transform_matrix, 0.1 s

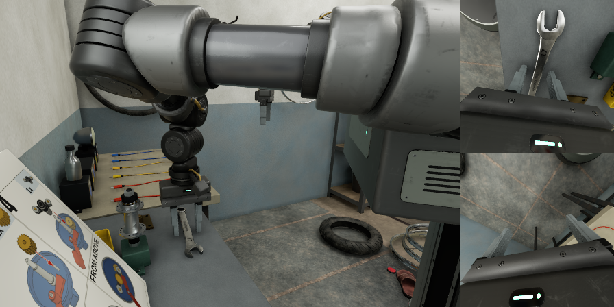R 396 -495 1008, 0 0 -100, 0 100 0, 110. L 487 55 813, -1 0 -100, 81 59 0, 42. Camera 231 547 1146, 28 -92 -26, -96 -29 1
right matrix: -1.000 0.000 0.000 0.396 0.000 1.000 0.001 -0.495 0.000 0.001 -1.000 1.008; gripper: 0.110
left matrix: -0.592 0.806 -0.006 0.487 0.806 0.592 0.003 0.055 0.006 -0.003 -1.000 0.813; gripper: 0.042

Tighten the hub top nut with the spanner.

right matrix: -1.000 0.002 0.000 0.396 0.002 1.000 0.000 -0.495 0.000 0.000 -1.000 1.008
left matrix: -0.592 0.806 -0.006 0.486 0.806 0.592 0.003 0.055 0.006 -0.003 -1.000 0.813; gripper: 0.002
